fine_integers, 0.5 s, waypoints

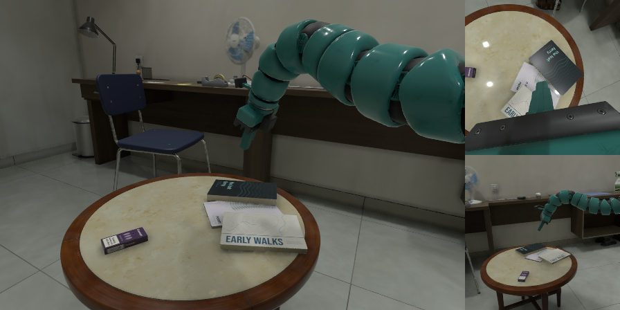R 864 -71 666, 47 11 -88, 55 -81 19, 0. Camera 220 160 852, 91 -28 -30, -28 -96 3
86437,-7075,66560,28452,9507,7629,0

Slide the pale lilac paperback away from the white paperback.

86376,-7028,54265,28453,9507,7616,0
